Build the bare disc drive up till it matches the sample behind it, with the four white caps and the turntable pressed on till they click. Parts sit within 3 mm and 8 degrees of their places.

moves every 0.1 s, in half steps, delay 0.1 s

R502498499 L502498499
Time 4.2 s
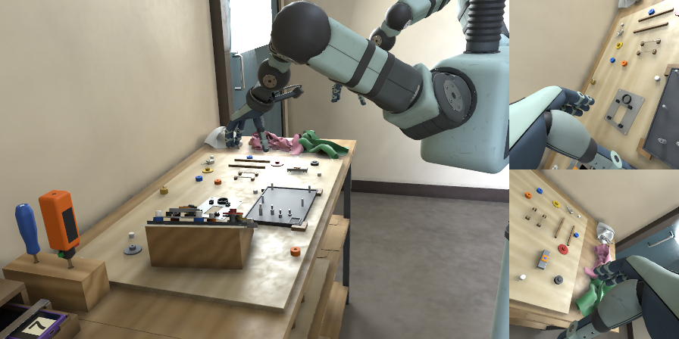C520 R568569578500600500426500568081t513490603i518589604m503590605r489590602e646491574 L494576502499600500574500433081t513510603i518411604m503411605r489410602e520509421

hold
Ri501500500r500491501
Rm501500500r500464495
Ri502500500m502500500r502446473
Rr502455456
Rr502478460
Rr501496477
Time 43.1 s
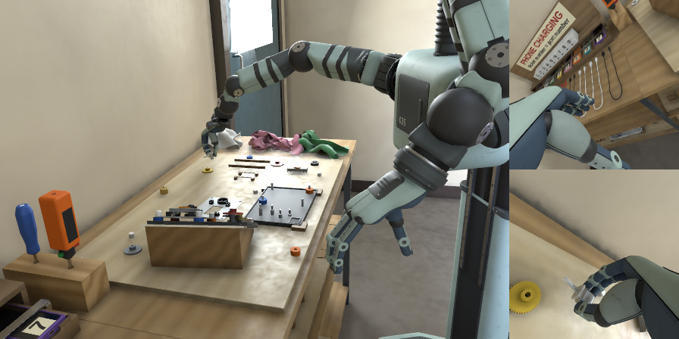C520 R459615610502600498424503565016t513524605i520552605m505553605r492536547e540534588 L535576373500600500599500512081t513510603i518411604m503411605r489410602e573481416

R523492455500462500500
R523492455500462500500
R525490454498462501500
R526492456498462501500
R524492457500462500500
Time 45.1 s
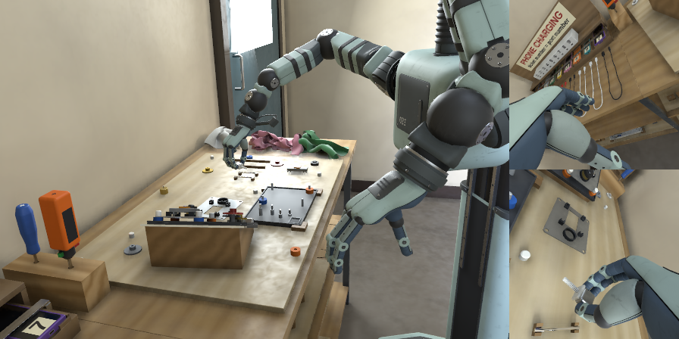C520 R484611563502600503425503434015t512524604i520552605m505553605r492536547e558529600 L535575373500600500599500512081t513510603i518411604m503411605r489410602e572481416

R526498456500462500500
R526498456500462500500
R526498456500462500500
R526498456500462500500
R526500456500462500500
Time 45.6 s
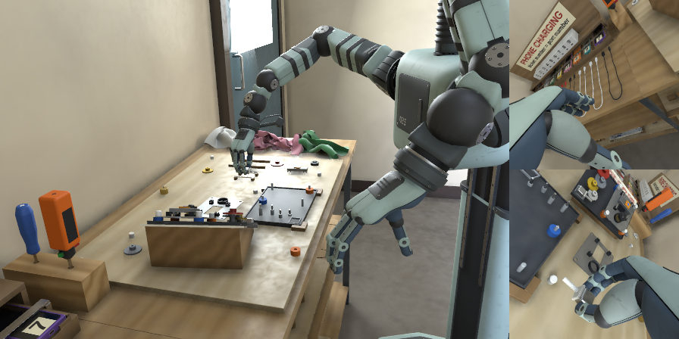C520 R490611551501600503453503412015t512524604i520552605m505553605r492536547e553526597 L535576373500600500599500512081t513510603i518411604m503411605r489410602e572481416

R524500457500462500500
R523498455500462500500
R526498456499464498500
R526498456500462500500
R524498457500462500500
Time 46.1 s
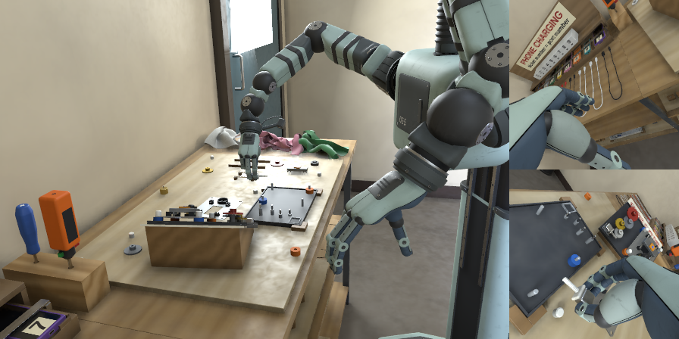C520 R496611539500600504487504401015t512524604i520552605m505553605r492536547e546522590 L535576373500600500599500512081t513510603i518411604m503411605r489410602e572481416

R524500457500462500500
R524500457500462500500
R526498456498462501500
R526498456500462500500e472496465
R524498457500462500500t502511497i500494498e471496461
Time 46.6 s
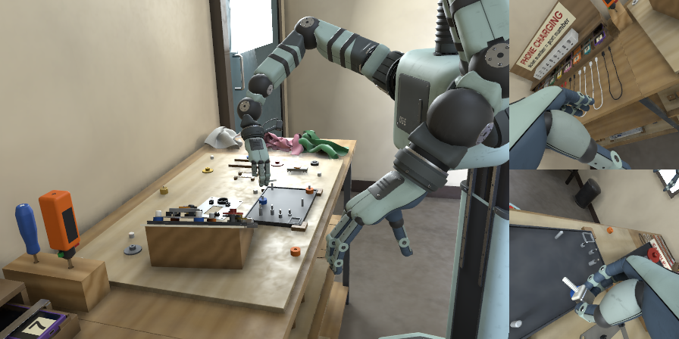C520 R502611527499600503523503403015t512524604i520552605m505553605r492536547e539519581 L535576373500600500599500512081t513510603i518411604m503411605r489410602e572481416

R524500457500464500500
R524500457500462500500
R524500457500462500500
R524498457500462500500
R527498458500462500500
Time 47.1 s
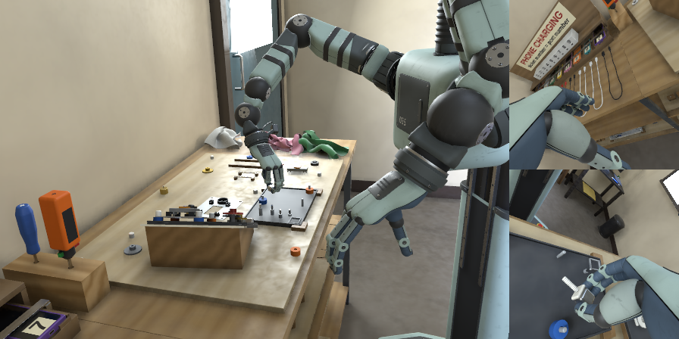C520 R508611515498600503556504417016t513524604i521552605m505553605r492536547e532516568 L535576373500600500599500512081t513510603i518411604m503411605r489410602e573481416

R527498458500462500500
R524500457500462500500
R524502457500462500500
R525504459500464500500
R525506459500464500500
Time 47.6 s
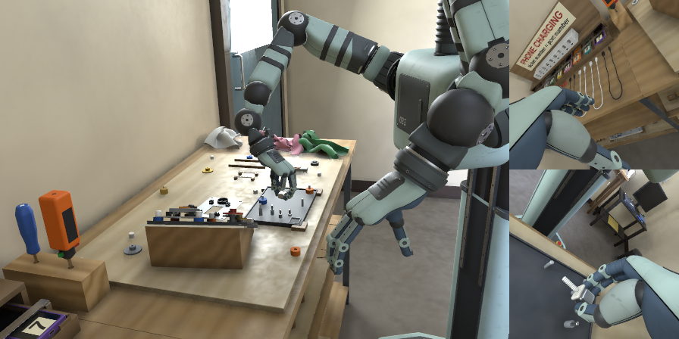C520 R514612503497600502581504442016t513524604i521552605m505553605r492536547e527514552 L535576373500600500599500512081t513510603i518411604m503411605r489410602e573481416

R523508459500464500500
R522514464500468500500
R518518471498474501500
R512522484498484501500
R506524494500492500500
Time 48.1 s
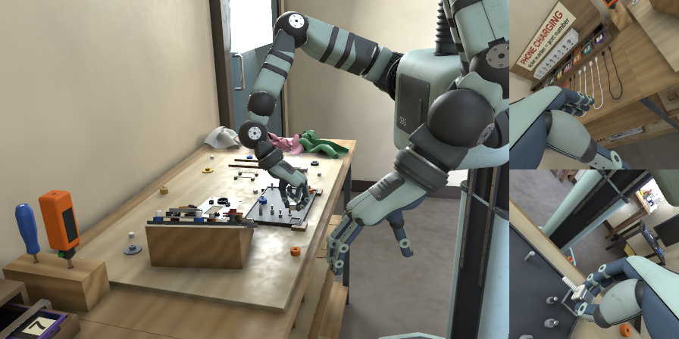C520 R519615493496600501594504467016t513524604i521552605m505553605r492536547e525515537 L535576372500600500599500512081t513510603i518411604m503411605r489410602e573481416

R502516499
hold
hold
hold
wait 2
R502500506
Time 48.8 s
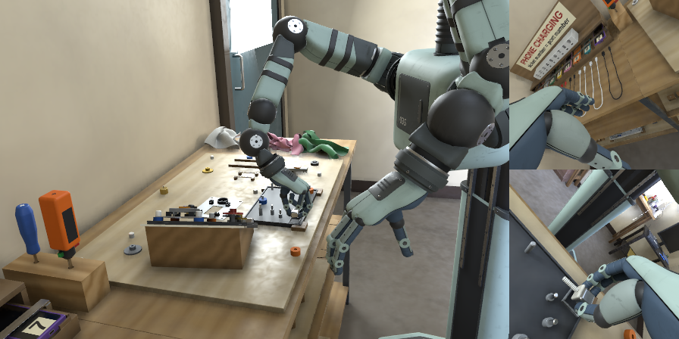C520 R520618493496600501595504469016t513524604i521552605m505553605r492536547e524517536 L535576373500600500599500512081t513510603i518411604m503411605r489410602e573481416

hold
R501500504
hold
hold
R500502500500502500500
R497506497500506500500
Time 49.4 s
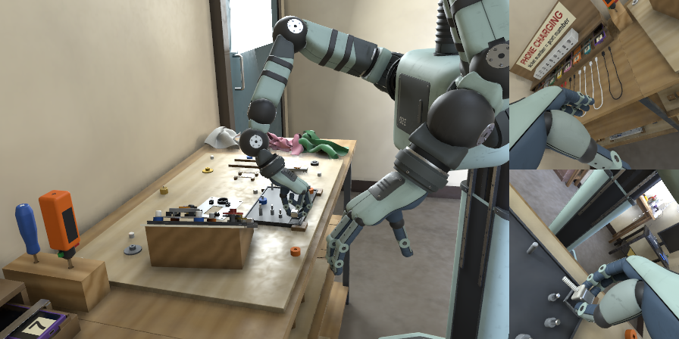C520 R519619493497600501595504469016t513524604i521552605m505553605r492536547e524517536 L535576373500600500599500512081t513510603i518411604m503411605r489410602e573481416

R499508496
R504508499
R504506501
R503504501
hold
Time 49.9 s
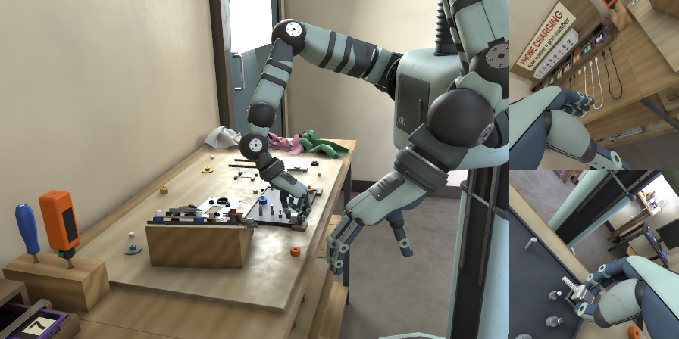C520 R519621493497600501594504467016t513524604i521552605m505553605r492536547e523519536 L535576373500600500599500512081t513510603i518411604m503411605r489410602e573481416

hold
hold
Rt501506499i499497499m500497499
Rt499500500i500499500m500499500
Rt500499500i500501500m500501500
hold
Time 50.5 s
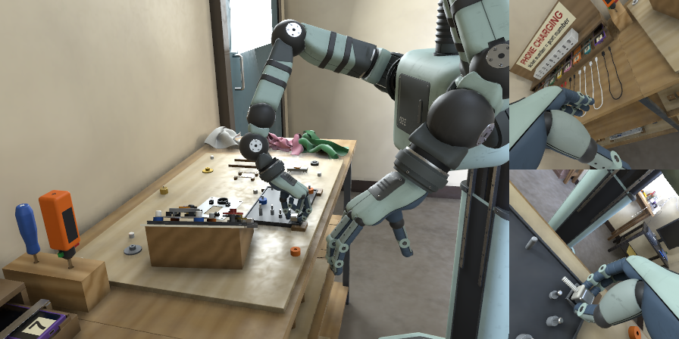C520 R519621493497600501594504467018t512522605i521552606m505554606r492536547e523519536 L535576373500600500599500512081t513510603i518411604m503411605r489410602e573481416

Rt500500499i500501500m500502500
Rt500499500i500502500
Rt500496500i500504500m500504500
Ri500504500
Rt500498500i500505500m500503500r500499502
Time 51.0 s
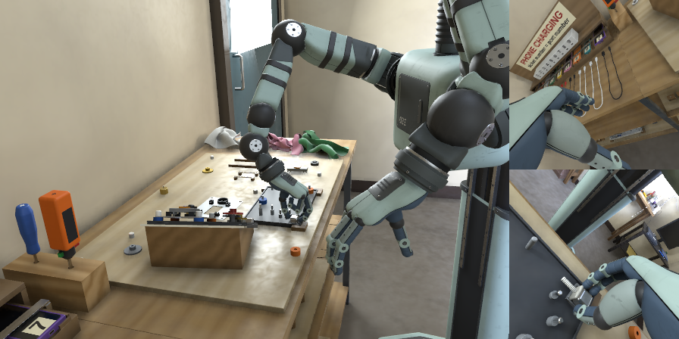C520 R519621493497600501594504467025t512520604i521556606m505558606r492536547e523519536 L535576373500600500599500512081t513510603i518411604m503411605r489410602e573481416

Rr500498505
Ri499502500r500498506
Rr500498505
Rr500499504
hold
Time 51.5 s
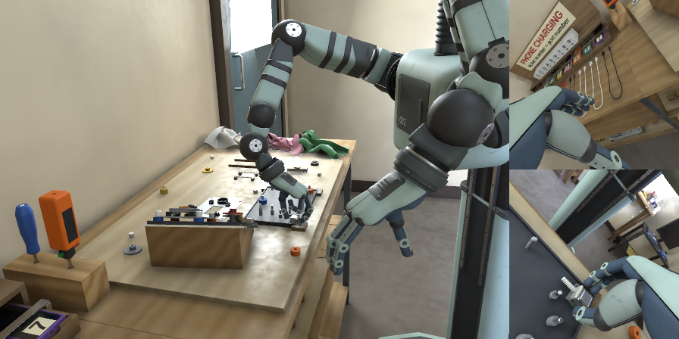C520 R519621493497600501594504467027t512519604i520560606m505559606r492534554e523519536 L535576373500600500599500512081t513510603i518411604m503411605r489410602e573481416

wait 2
Li501500500r500507501
Lm501500500r500532497
Li502500500m502500500r501553476
Lr502548460
Lr502525458
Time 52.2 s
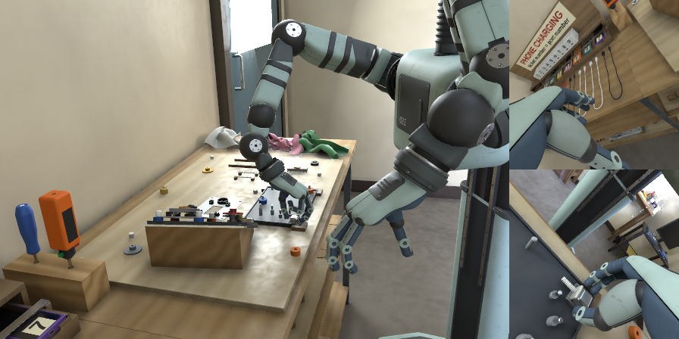C520 R519621493497600501594504467027t512519604i520560606m505559606r492534555e523519536 L535576373500600500599500512081t513510603i519411604m505411605r491453591e573481416

Lr501506474
hold
Lr500500496
Le511496494
Le537488484
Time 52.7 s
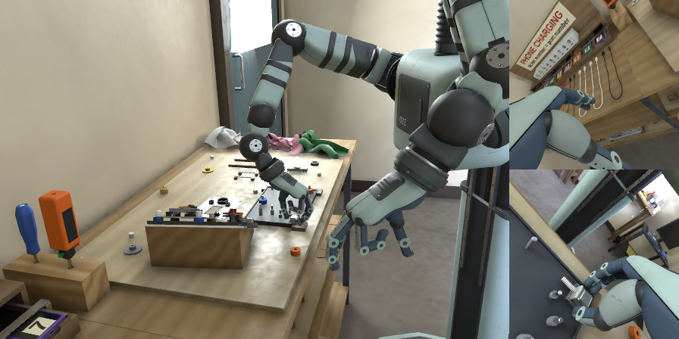C520 R519621493497600501594504467027t512519604i520560606m505559606r492534555e523519536 L535576373500600500599500512081t513511603i520411604m505411605r492467556e574480416

Le555484476
Le560486472
Le558492471
R501494502 L498500507t500498501i500505501m500502500e539496477
R499476504500502500500e504490513 L487504519498502501500t500494501i500509501m500506500e506500494
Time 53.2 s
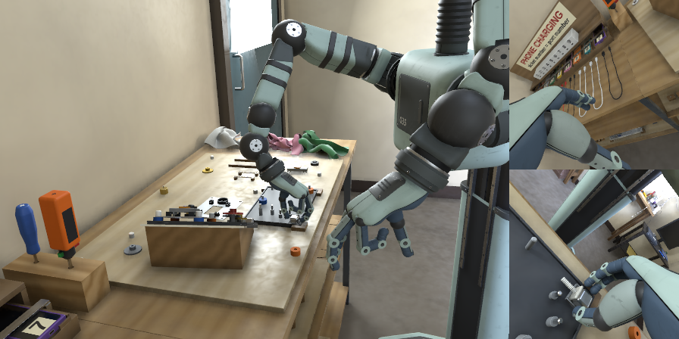C520 R519621493497600501594504467027t512519604i520560606m505559606r492534555e523519536 L536576373500600501599500512081t513511603i520411604m505411605r492467555e588477409

R501462508500506500500 L473510534t500491501i500511501m500509500e478502509
R501464523500518500500 L458518551499502498500t500490501i500511500m500511500
R498470534500530500500 L448522567t500489500i500510500m500511500
R496476541500536500500 L445526578500502500500t500489500i500511500m500511500
R497478543500538500500 L448528586500502500500t500489500i500511500m500511500
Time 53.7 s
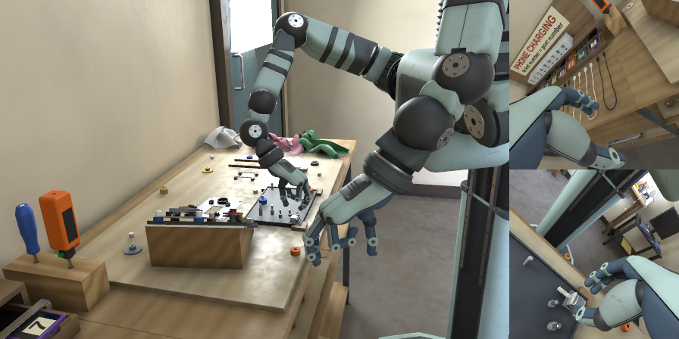C520 R519613498497600502588504452027t512519604i520560606m505559606r492534555e527514549 L525580385501600500599499510059t513497605i520428605m505424605r492467555e578478415

R499478542500536500500 L455530588500502500500t500489500i500504500m500511500
R499478542500536500500 L461532590500502500500t500496500i500504500m500505500
R499478542498538501500 L468534592500502500500t500497500i500503500m500505500
R499478542497538499500 L475536594500504500500t500497500
R499478542499538498500 L482538596t500499500i500501500m500501500
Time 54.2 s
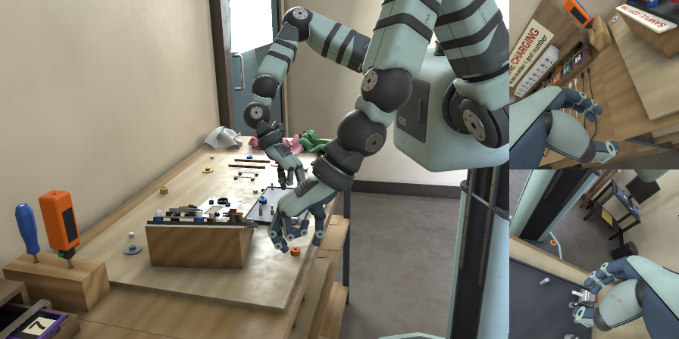C520 R518607509497600502565503424027t512519604i520560606m505559606r492534555e535512569 L513590409501600500600499508038t513487605i520437606m505436605r492467555e565483432

R498480540500536500500e536506562 L490542593501502497500t500490499i500505499m500505499r500499499e473522546
R498478539500538500500 L498546593501502497500t500499500i500501500m500501500r500499500e478518522
R498478539500538500500 L504546591500502500500t500499500i500499500e475520512
R498478540500538500500 L511548589500502500500i500498500r500500501e469526516
R498478540500536500500 L517552587500502500500e463534516
